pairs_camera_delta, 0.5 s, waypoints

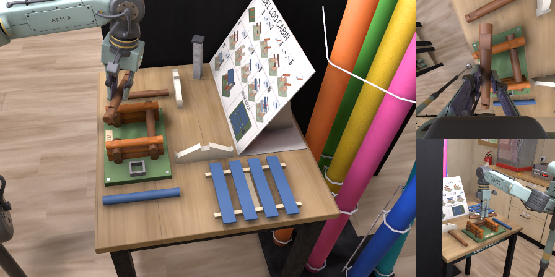R -220 -116 954, -23 65 72, 96 27 7, 20. Base. Camera 773, 3 -69 -73

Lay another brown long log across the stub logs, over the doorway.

position x=-14 y=+57 z=+16 rotation rx=+1.0 ry=-14.6 rz=-11.7 grip=-20 | base forward=+0 left=+0 turn_left=+0.0
